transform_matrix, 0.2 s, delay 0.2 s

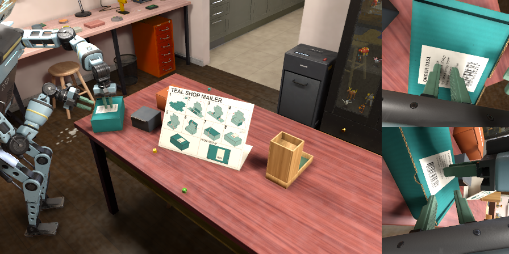R 483 -47 124, 87 -3 -49, 49 0 87, 30. L 573 -23 99, 0 0 -100, -100 3 0, 18. Base. Camera 870 -1564 1006, 7 81 -58, 99 -12 -3
right matrix: 0.031 0.493 0.869 0.483 0.999 -0.003 -0.034 -0.047 -0.014 0.870 -0.493 0.124; gripper: 0.030
left matrix: -0.027 -1.000 0.005 0.573 -1.000 0.027 0.002 -0.023 -0.003 -0.005 -1.000 0.099; gripper: 0.018
base: 0.000 0.000 0.000

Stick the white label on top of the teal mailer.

right matrix: 0.030 0.724 0.689 0.480 0.999 -0.012 -0.031 -0.122 -0.014 0.690 -0.724 0.175; gripper: 0.040
left matrix: -0.027 -1.000 0.004 0.534 -1.000 0.027 0.003 -0.022 -0.003 -0.004 -1.000 0.088
